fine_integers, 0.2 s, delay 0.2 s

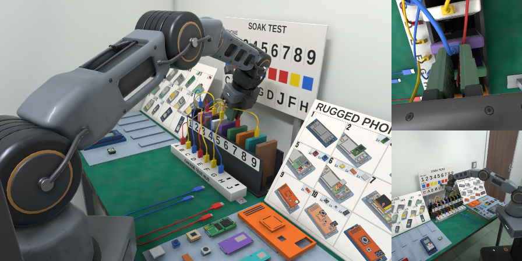R 625 -315 981, 33 22 -92, 55 -83 0, 11. Base. Camera -269 -231 1307, 92 3 -39, 3 -100 0
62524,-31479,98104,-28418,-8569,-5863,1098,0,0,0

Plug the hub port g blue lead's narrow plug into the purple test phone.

62357,-31320,97042,-28415,-8568,-5861,4,-1,0,0
